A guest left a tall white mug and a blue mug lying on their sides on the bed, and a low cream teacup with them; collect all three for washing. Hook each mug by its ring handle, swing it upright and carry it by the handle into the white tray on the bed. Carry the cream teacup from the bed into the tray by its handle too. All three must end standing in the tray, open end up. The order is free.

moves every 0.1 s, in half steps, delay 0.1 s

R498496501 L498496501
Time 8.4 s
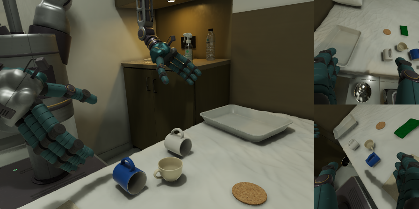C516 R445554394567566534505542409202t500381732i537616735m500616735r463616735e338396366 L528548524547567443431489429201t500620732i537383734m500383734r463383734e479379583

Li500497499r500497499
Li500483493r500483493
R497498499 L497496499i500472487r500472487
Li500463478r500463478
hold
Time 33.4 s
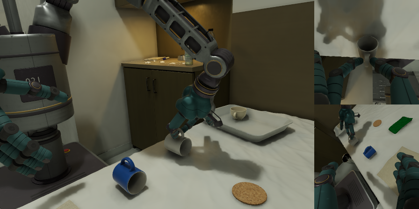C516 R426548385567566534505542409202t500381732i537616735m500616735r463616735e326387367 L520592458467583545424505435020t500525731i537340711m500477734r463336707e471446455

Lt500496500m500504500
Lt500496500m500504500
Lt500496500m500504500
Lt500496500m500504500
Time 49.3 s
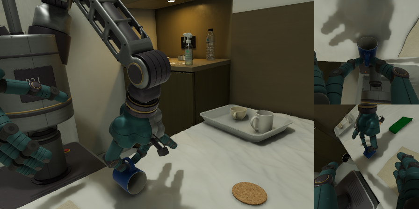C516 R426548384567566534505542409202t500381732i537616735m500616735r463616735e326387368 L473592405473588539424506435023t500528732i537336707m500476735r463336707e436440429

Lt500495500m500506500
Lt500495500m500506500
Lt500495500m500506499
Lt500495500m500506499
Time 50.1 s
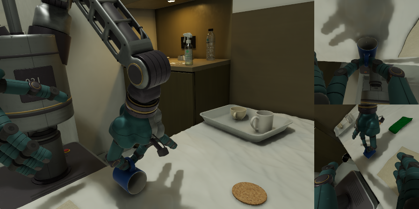C516 R426548384567566534505542409202t500381732i537616735m500616735r463616735e326387368 L473592405473588539424506435000t500516732i537336707m500490735r463336707e436440429

Lt500495498i500502502m500509496r500502502
Li500505504r500506505
Li500507506m500510496r500510508
Lt500494498i500508507m500511496r500510508
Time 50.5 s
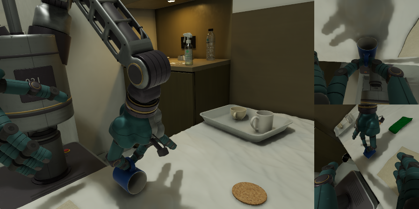C516 R426548384567566534505542409202t500381732i537616735m500616735r463616735e326387368 L473592405473588539424505435000t500514732i537338708m500490735r463338709e436440429

Lt500493497i500510508m500512495r500510508
L501494502i500510508m500513495r500510507
Lt500492496i500509506m500513494r500511507
Li500509506m500514494r500511507
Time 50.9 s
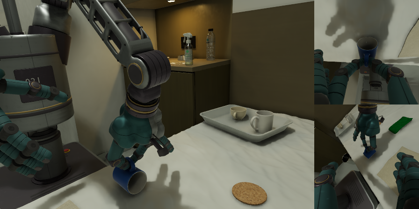C516 R426548384567566534505542409202t500381732i537616735m500616735r463616735e326387368 L473592405473588538424505435000t500514732i537350719m500492735r463353720e436440429

Lt500491496m500515493r500511507
Lt500490496i500508505m500516493r500511506
Li500505503m500517493r500507503
L498490501t500489496m500518492r500502501
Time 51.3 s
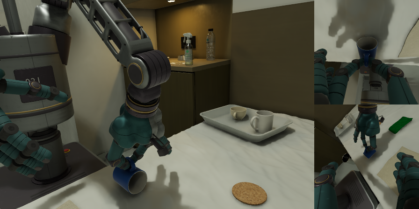C516 R426548384567566534505542409202t500381732i537616735m500616735r463616735e326387368 L473592405473588539424506435000t500514731i537360725m500493734r463366728e436440429

L498482501t500489495m500518491r500497499
L501468502t500488495i500501500m500518491
L501456502t500488495i500502500m500517492
L501440502i500502501m500518491r500501500
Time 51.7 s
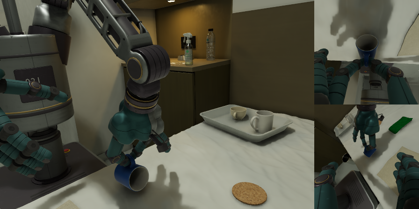C516 R426548384567566534505542409202t500381732i537616735m500616735r463616735e326387368 L473589405473588538424506435000t500512731i537362726m500496733r463365727e435437429

L499432503t500487494i500504502m500519490r500502501
L501442502
L501462502t500486493i500505502m500521489r500503501
L499482503t500485493i500504502m500522489r500504502
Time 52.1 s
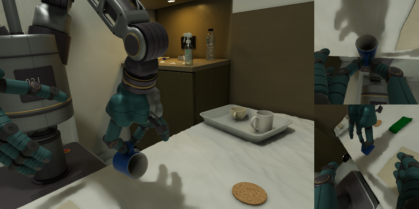C516 R425548385567566534505542409202t500381732i537616735m500616735r463616735e326387368 L473577405474589537425505435000t500512731i537366728m500496733r463366728e433426429

Lt500484493i500504502m500523488r500504502
Li500504502m500524488r500504502
Lt500483492i500504502m500525487r500504502
L501494502t500485493i500504502m500523488r500504502
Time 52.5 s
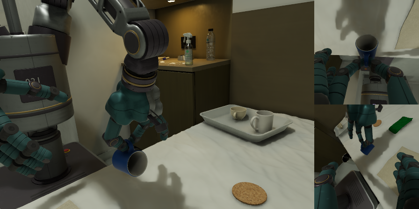C516 R426548384567566534505542409202t500381732i537616735m500616735r463616735e326387368 L473576405473588538424506435000t500512731i537370730m500496733r463370730e433425429

L501492502504500502500t500487494i500504502m500520490r500504502
L501488502508500505500t500488495m500517492
L503484501511500510500t500490496m500516493
L503482501512498512500m500514493
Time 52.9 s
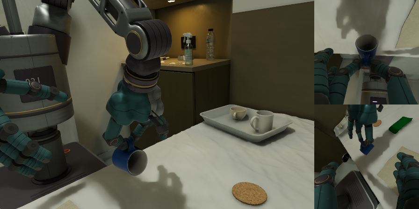C516 R426548384567566534505542409202t500381732i537616735m500616735r463616735e326387368 L473575405471586542424506435000t500512731i537375732m500496733r463375732e434428429

L501484502511498510500t500491496m500514494
L499488503508500509500m500513494
hold
Lt500492497m500512495
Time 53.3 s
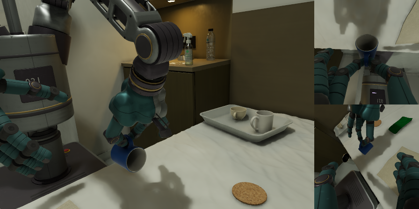C516 R426548384567566534505542409202t500381732i537616735m500616735r463616735e326387368 L473572405466581547424506435000t500512731i537375732m500496733r463375732e439437431

hold
hold
hold
L508490509499498498500t500487494i500498499m500519491r500498499
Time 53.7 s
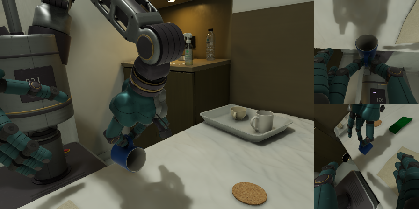C516 R426548384567566534505542409202t500381732i537616735m500616735r463616735e326387368 L473572405465581548424506435000t500512731i537375732m500496733r463375732e439438431

L519484519495494496500t500483492i500499500m500524487r500499499
L536474532491490494500m500525487
L550464547489484490500t500483492i500501500r500501500
L562456556487478487500e519412524
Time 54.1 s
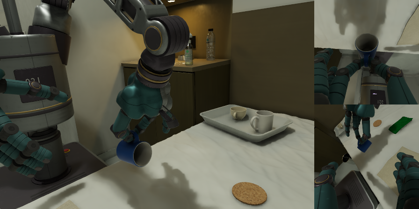C516 R426548384567566534505542409202t500381732i537616735m500616735r463616735e326387368 L477570409466583544427506432000t500511731i537374732m500496733r463375731e441431432

L568452562485472483500e522408529
L568456562487470482500e524420532
L565464561490468483500e525436534
L561470559492468484500
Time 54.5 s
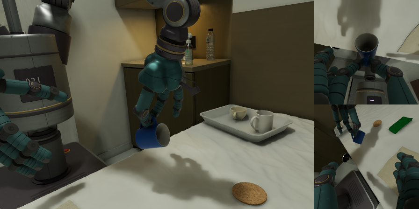C516 R425548384567566535505542409202t500381732i537616735m500616735r463616735e326387367 L492562422468591525445504417000t500511731i537375732m500497733r463375732e445409439

L560472557494468483500
L559474555494468483500
L560478557496468482500
L561482559497468480500
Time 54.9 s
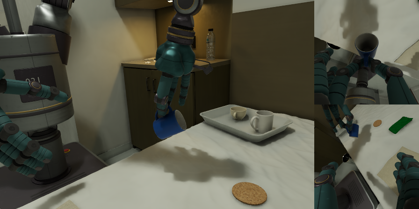C516 R426548385567566535505542409202t500381732i537616735m500616735r463616735e326387367 L505558434475596512468504405000t500511731i537375732m500497733r463375732e450396447

L563484558497468480500
L567486560498470478500
L570492565500470477500
L573496570501474474500e509498506
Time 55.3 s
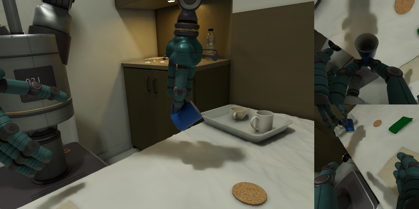C516 R426548385567566534505542409202t500381732i537616735m500616735r463616735e326387367 L520556446488599505492504400000t500511731i537375732m500497733r463375732e453389453

L579502571501478474500e509504504
L579506571502484473500
L579510571504488472500
L579512571503494470500
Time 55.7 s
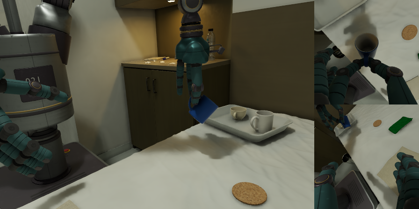C516 R426548385567566534505542409202t500381732i537616735m500616735r463616735e326387367 L537558461505600505508504400000t500511731i537375732m500497733r463375732e456388456

L580512573503500470500
L579514571503504470500
L579516571504504472500
L579516571502504473500
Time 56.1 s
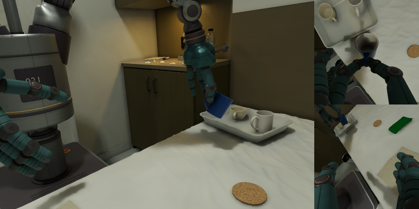C516 R426548385567566534505542409202t500381732i537616735m500616735r463616735e326387367 L555562476525597507509505401000t500511731i537375732m500497733r463375732e464389463

L579514571501502471500
L579514571501500471500
L578516570501498471500
L576528566501492474500
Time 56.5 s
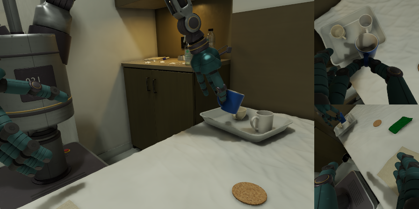C516 R426548385566566534505542409202t500381732i537616735m500616735r463616735e326387367 L573566492543590509510505401000t500511731i537375732m500497733r463375732e477391478

L572540561499488475500
L560556548501488478500
L545568538501490483500
L527578521499494487500e533596512
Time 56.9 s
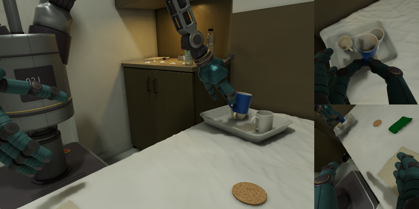C516 R426548385566567534505542409202t500381732i537616735m500616735r463616735e326387367 L587577504555582515518505402000t500511731i537375732m500497733r463375732e489403490

L516580514498496489500e528594511
L505572504e520584506
L500556500e514568503
L497538495e510550505
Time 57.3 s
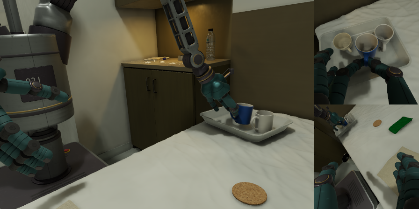C516 R426548385566567534505542409202t500381732i537616735m500616735r463616735e326387367 L591594508558579517522504403000t500511731i537375732m500497733r463375732e494421492

L497524495e507536503
L498510497e504522502
Le501512497
Le502510499
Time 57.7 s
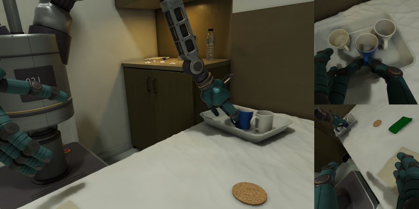C516 R426548385566566534505542409202t500381732i537616735m500616735r463616735e326387367 L591599508559579516522504402000t500511731i537375732m500497733r463375732e496428492

hold
hold
L497496499
L497500499501500495500
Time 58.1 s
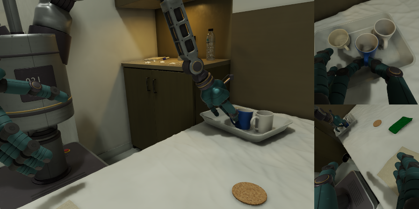C516 R426548385566566534505542409202t500381732i537616735m500616735r463616735e326387367 L591599507559579516521504402000t500511731i537375732m500497733r463375732e496428493

L497506499504500491500
L496510500504500488500
L497508499503500486500
L496508500504500488500i500501501r500501501
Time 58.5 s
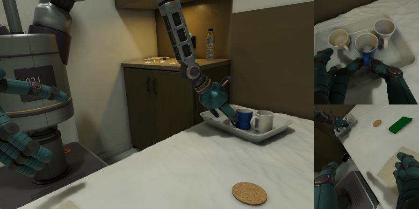C516 R426548385566566534505542409202t500381732i537616735m500616735r463616735e326387367 L591601507564575518522505402000t500511731i537375732m500497733r463375732e496431491

L497508502502500492500
L498494501500500500500m500525486
L498494501498500501500
hold
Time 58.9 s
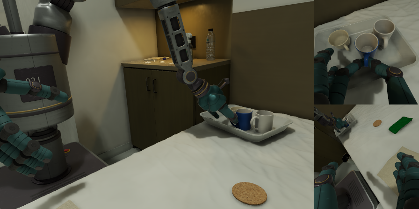C516 R426548385566566534505542409202t500381732i537616735m500616735r463616735e326387367 L591602507567572519522505403000t500511731i537376732m500496733r463376732e495434490

hold
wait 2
L498494501500500500500t500485493i500497499m500523488r500497499
L501496502499498510500t500494498i500479489m500508496r500479489
L504496502496498521500t500503501i500475486m500495501r500475486
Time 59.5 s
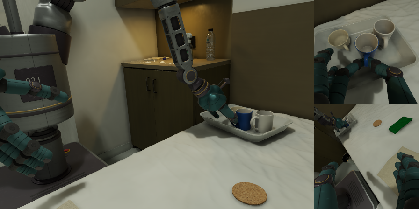C516 R426548385566566534505542409202t500381732i537616735m500616735r463616735e326387367 L591602507567572518522505403000t500511731i537375732m500496733r463375732e495434491

L504494502494498525500t500508501i500476485m500490501r500476485
L504496502494500525500t500514501i500481486m500486501r500481486
L503494501495500519500t500513500i500485488m500485500r500485488
L501492497497500514500t500514500i500489491m500486500r500489491
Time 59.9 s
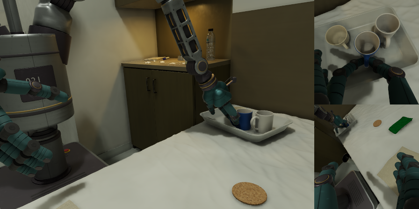C516 R426548385566566534505542409202t500381732i537616735m500616735r463616735e326387367 L592603508552584516522505403008t500520732i537345714m500484734r463345714e495431490

Lt500508500
L498494501501500502500
Li500499499r500499499
Lr500499499
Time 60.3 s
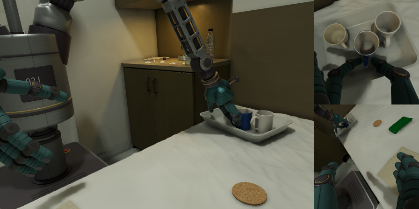C516 R426548385566566534505542409202t500381732i537616735m500616735r463616735e326387367 L592602507548586515522505403029t500530732i537336707m500473734r463337707e494431487

hold
hold
L496496500
hold
L496496500
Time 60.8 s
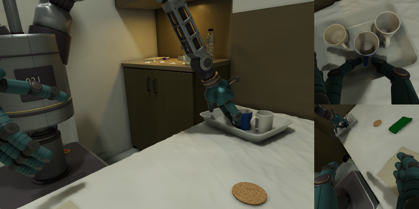C516 R426548385566566534505542409202t500381732i537616735m500616735r463616735e326387367 L592602507548586516522505403029t500530732i537336707m500473734r463336707e493431486

hold
hold
hold
L493486500
L486474497
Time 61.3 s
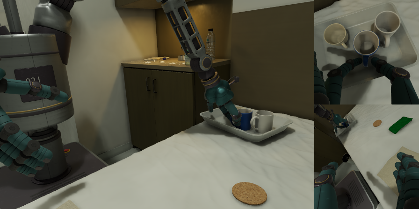C516 R426548385566566534505542409202t500381732i537616735m500616735r463616735e326387367 L591602507549586516522505403029t500530732i537336707m500473734r463336707e493431486

L475454494
L465440493t500503500m500497500
L458430493t500508500m500491500
L451426497t500514500m500486500
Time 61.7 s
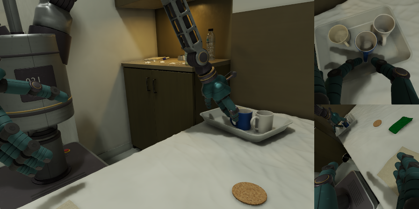C516 R426548385566566534505542409202t500381732i537616735m500616735r463616735e326387367 L587594506549586515522505403030t500531732i537336707m500472734r463336707e493420488

L444424504t500514500m500486500
L437422512m500491500
L434422515
L434422515
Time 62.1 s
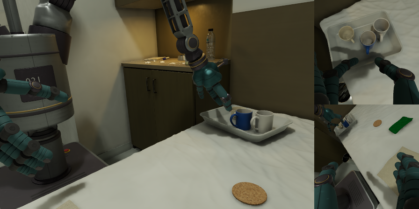C516 R426548385566566535505542409202t500381732i537616735m500616735r463616735e326387367 L576578505550585515522504402059t500545732i537336707m500457734r463336707e489401493

L439430511
L449440512
L464458510
L476474507
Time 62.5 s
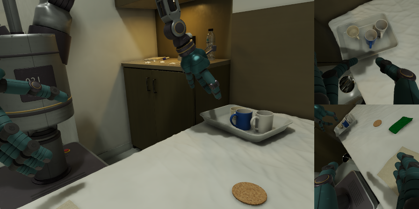C516 R426548385567566535505542409202t500381732i537616735m500616735r463616735e326387367 L564563507550586514521504402062t500547732i537336707m500456734r463336707e484383498

hold
hold
L497498502
hold
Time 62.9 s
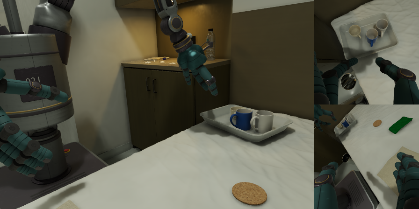C516 R426548385566566534505542409202t500381732i537616735m500616735r463616735e326387367 L561560508549586515522505403062t500547732i537336707m500456734r463336707e481380497

hold
hold
hold
hold
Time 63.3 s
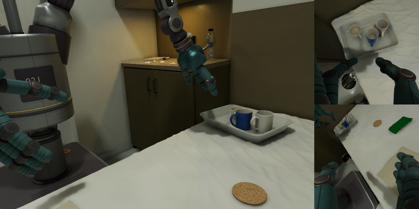C516 R426548385566566534505542409202t500381732i537616735m500616735r463616735e326387367 L560560508548586515522505403062t500547732i537336707m500456734r463336707e481380497

hold
hold
hold
hold
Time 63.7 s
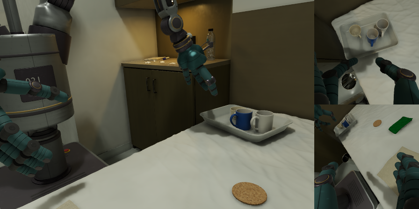C516 R426548385566566534505542409202t500381732i537616735m500616735r463616735e326387367 L561560508548586516522505403062t500547732i537336707m500456734r463336707e481380497

hold
hold
hold
hold
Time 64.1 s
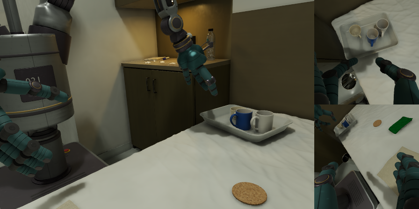C516 R426548385566566534505542409202t500381732i537616735m500616735r463616735e326387367 L561560508548586516522505403062t500547732i537336707m500456734r463336707e481380497

done
